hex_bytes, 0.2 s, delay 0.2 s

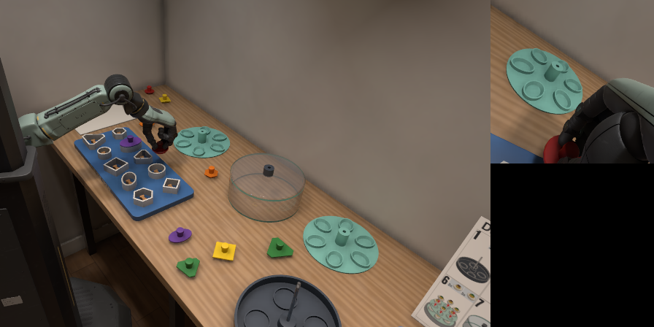R -221 710 1072, 1 100 1, 84 -1 54, 11, tips 19 39 148, 31 70 150, 8 69 149, -13 51 68. Base. Camera 812, 6 58 81, 99 -10 0

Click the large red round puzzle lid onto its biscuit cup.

71476385C800800800FFF800800800800800800800800800800800800800800800
